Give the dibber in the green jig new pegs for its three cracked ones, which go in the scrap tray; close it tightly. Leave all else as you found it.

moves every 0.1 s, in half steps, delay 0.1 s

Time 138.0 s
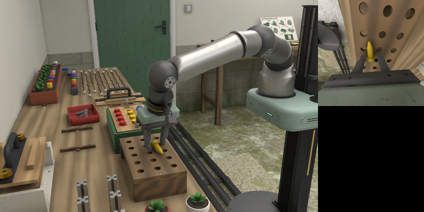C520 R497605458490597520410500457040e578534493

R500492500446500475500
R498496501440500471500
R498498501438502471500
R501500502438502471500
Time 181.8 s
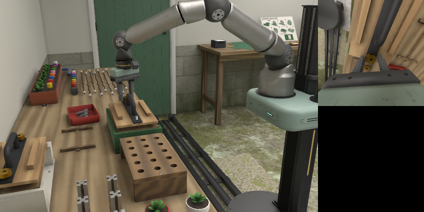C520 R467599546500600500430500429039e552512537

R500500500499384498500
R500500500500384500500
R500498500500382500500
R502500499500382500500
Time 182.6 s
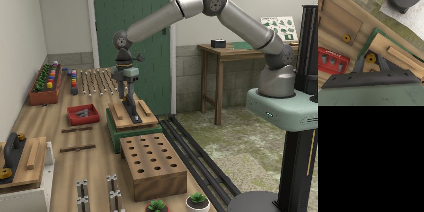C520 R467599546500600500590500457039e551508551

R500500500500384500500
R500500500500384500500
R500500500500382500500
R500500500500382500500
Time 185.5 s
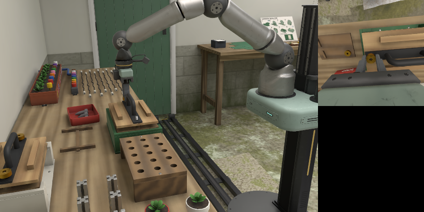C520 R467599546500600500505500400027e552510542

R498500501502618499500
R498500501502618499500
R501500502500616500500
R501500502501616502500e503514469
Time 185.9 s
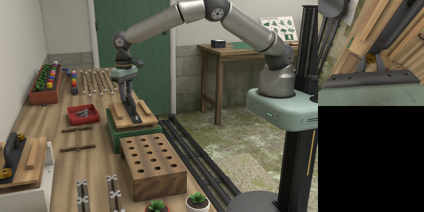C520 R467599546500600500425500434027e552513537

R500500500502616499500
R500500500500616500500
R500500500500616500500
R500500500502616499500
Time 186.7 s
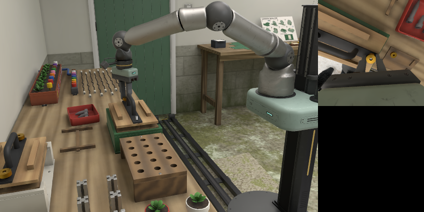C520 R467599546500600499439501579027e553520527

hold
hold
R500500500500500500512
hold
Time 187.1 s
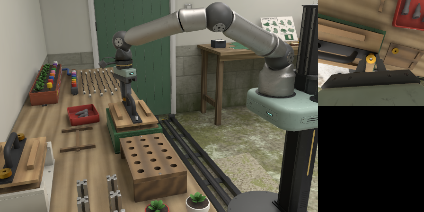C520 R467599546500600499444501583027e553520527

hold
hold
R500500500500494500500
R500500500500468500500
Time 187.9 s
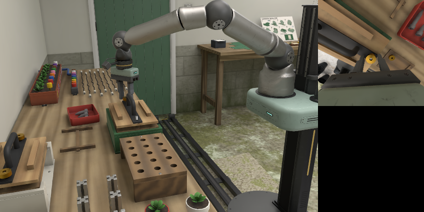C520 R467599546500600500409501542039e553517531

R500500500500384500500
R500500500500384500500
R498498501500382500500
R500500500500384500500
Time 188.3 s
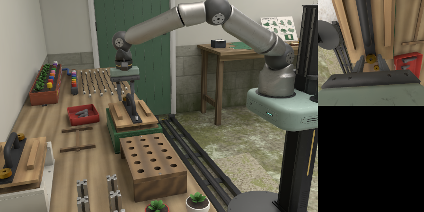C520 R467599546500600500406500466039e552514535

R502500499500384500500
R501500502500384500500e499488524
R500500500500382500500
R499500498500382500500
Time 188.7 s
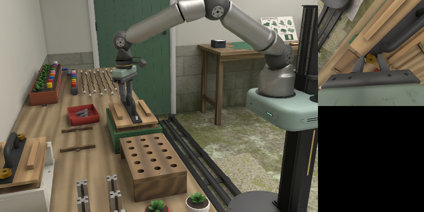C520 R467599546500600500479500402039e552510542

R500500500500384500500
R500500500500384500500
R500500500500384500500e496494524
R500500500500384500500
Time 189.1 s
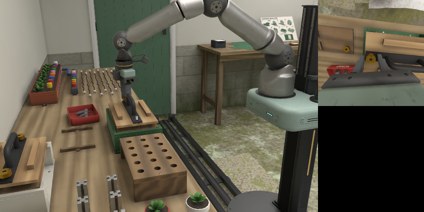C520 R467599546499600500563500423039e551508548

R500500500500384500500
R501500502500384500500
R500500500500382500500
R500500500500384500500
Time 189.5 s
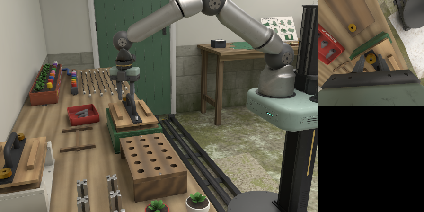C520 R467599546500600500600500501039e551507555

R500498500500384500500
R500500500500382500500e496500524
R500500500500386500500
R500500500500402500500
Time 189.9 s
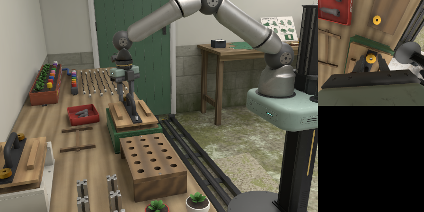C520 R467599546500600500561500579039e550507561

R500500500500424500500
R500500500500458500500
R500500500500486500484
R500500500
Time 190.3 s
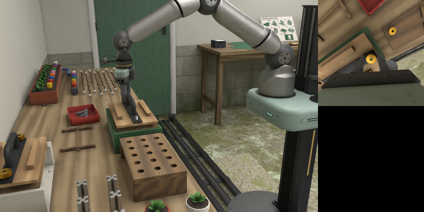C520 R467599546500600500519500598038e549507564

hold
hold
R500500500500506500495
R500500500500532500500
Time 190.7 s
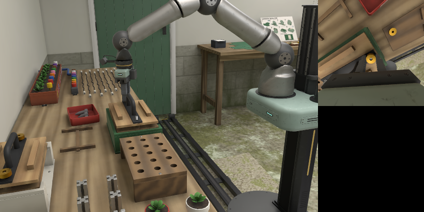C520 R467599546500600500520500598027e549507564

R500500500500564500500
R500500500500590500500
R500500500500608500500
R500500500500614500500
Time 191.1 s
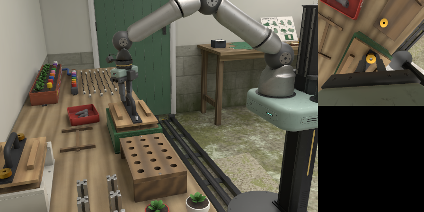C520 R467599546500600500575500566027e550507560

R500500500500616500500e505500465
R500500500500618500500
R500500500500616500500
R500500500500616500500
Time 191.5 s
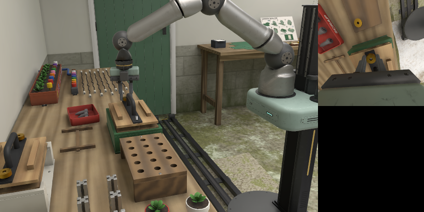C520 R467599546500600500598500482027e551507553

R500500500502616499500
R500500500502616499500
R500500500500616500500
R500500500500618500500e503512466
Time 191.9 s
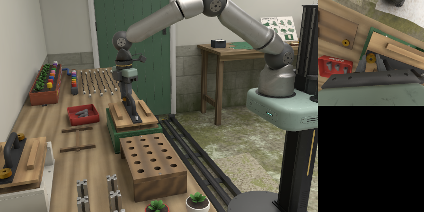C520 R467599546500600500548500412027e551508547

R500500500500618500500
R500500500500616500500
R500500500502616499500
R500500500502618499500
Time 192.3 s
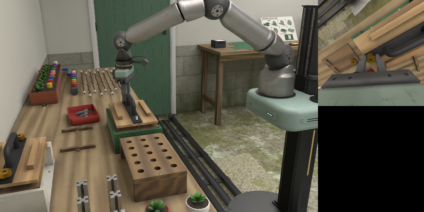C520 R467599546500600500461500408027e552511540

R500500500500616500500
R500500500500616500500
R500500500500618500500e502520467
R500500500502618499500
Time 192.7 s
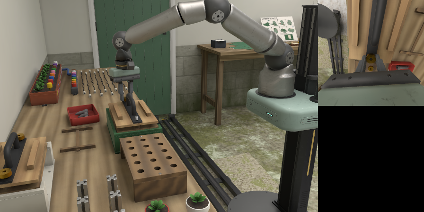C520 R467599546500600499404500473027e553515534

R500500500502616499500
R500500500502616499500
R500500500500614500500
R500500500500598500500
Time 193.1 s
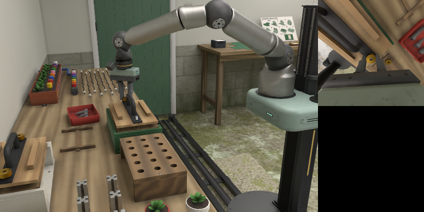C520 R467599546500600500413500548027e553518530

R500500500500576500500
R500500500502544499500
hold
R500500500500502500500
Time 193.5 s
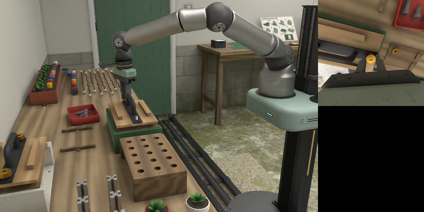C520 R467599546500600500444500583027e553520528

hold
R500500500500500500512
hold
hold
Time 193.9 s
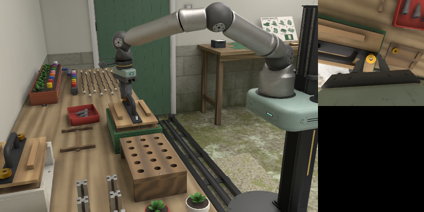C520 R467599546500600500444500583039e553520528

hold
R500500500500494500500
R500500500500470500500e502498499
R500500500500442500500
R500502500500416500500
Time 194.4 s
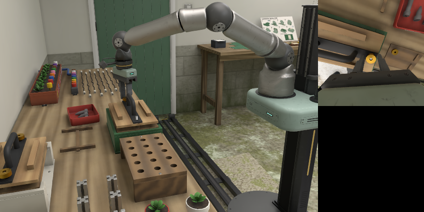C520 R467599546500600500432500573039e553519528

R500500503500398500500
R501500502500390500500
R500500500500390500500
R500500500500390500500e500488518
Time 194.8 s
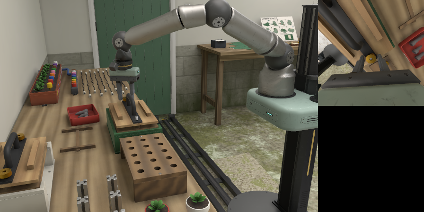C520 R467599546500600500400500504039e552515533

R500498500500390500500
R502500499500390500500
R500500500499390498500
R500500500499390498500
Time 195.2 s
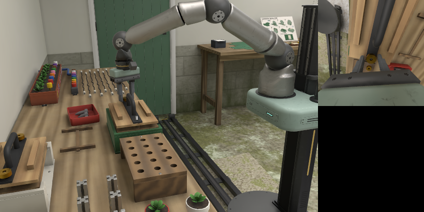C520 R467599546500600500423500436039e553513537

R500500500500390500500
R500498500500390500500e499490521
R500500500500390500500
R500502500500388500500
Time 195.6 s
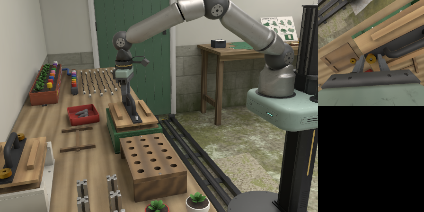C520 R467599546500600500508500400039e552510544

R500500500500390500500
R499498498500390500500
R500500500500394500500
R500500500500408500500
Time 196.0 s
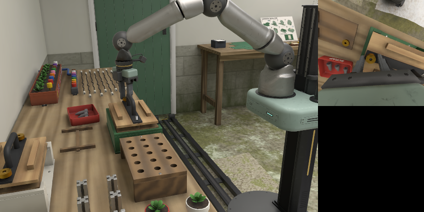C520 R467599546500600500580500440039e551508550

R500500500500428500500e497498513
R500500500500458500500
R500500500500486500482
hold
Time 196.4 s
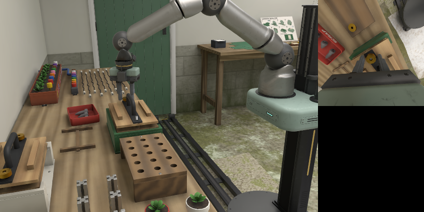C520 R467599546500600500598500480039e551507552

hold
hold
R500500500500506500500
R500500500500530500493
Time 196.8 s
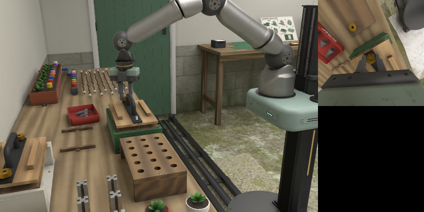C520 R467599546500600500598500480027e551507552

R500500500500558500504
R500500500500584500500
R500500500500602500500
R500500500500608500500
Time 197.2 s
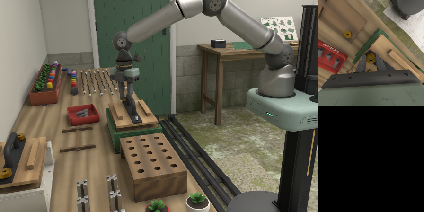C520 R467599546500600500576500435027e551508548

R500500500500610500500
R500500500500610500500e502510467
R500500500500610500500
R500500500500610500500
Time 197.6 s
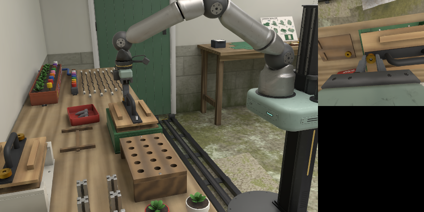C520 R467599546500600500503500400027e552510542

R500500500500610500500
R500500500500608500500
R500500500500608500500
R500500500500610500500e503518472
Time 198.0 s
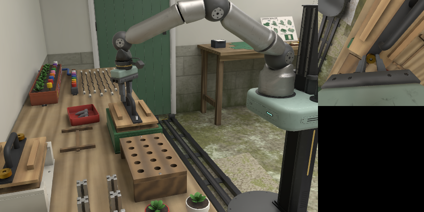C520 R467599546500600500427500431027e552513537

R500500500500610500500
R500500500500610500500
R500500500502610499500
R500500500502610499500
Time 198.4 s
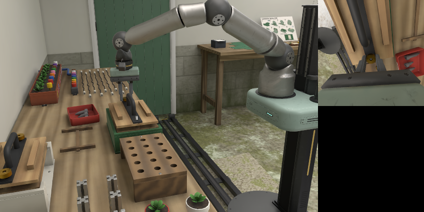C520 R467599546500600500400500509027e553517531

R500500500500606500500
R500500500500592500500e501518479
R500500500500574500500
R500500500502544499500
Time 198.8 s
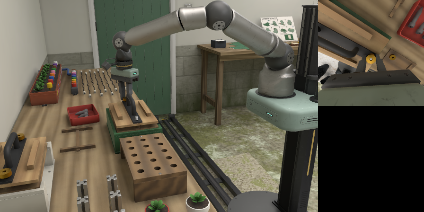C520 R467599546500600499427500569027e553519528

hold
hold
hold
R501500502500502500514
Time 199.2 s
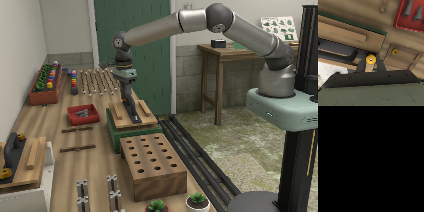C520 R467599546500600500441500581028e553521527

hold
hold
hold
hold
hold
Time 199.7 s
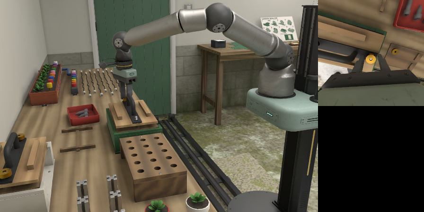C520 R467599546500600500442500581042e553520527

R500482500
R498464501
R494462512500488500500
R489474524500470500503
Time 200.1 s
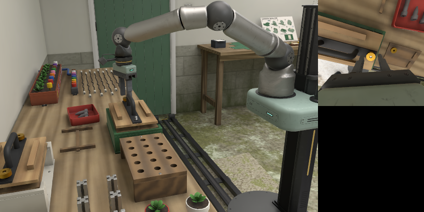C520 R466594547500600500439500579042e553518529

R481494544500442500500
R475512561500416500500
R470534571500400500500e466518556
R468550572498392501500e461528557
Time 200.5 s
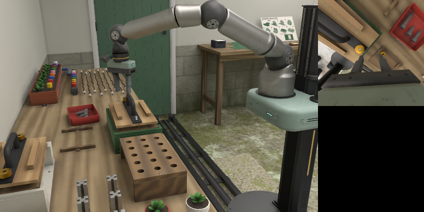C520 R461596559500600500405500532045e547519539

R472560564498398501500
R479558553500412500500
R485546533500438500500
R491534520500466500500
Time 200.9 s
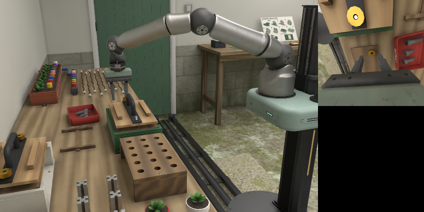C520 R457607570500600500404500471045e542525548

R496518508500486500500
hold
hold
hold
hold
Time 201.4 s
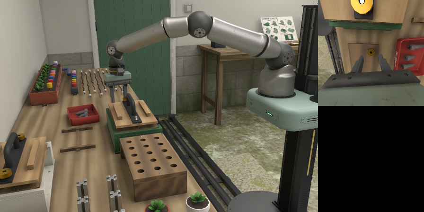C520 R456610572500600500408500462045e540527551

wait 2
R500516500
R500534500
R500544500
R500544500
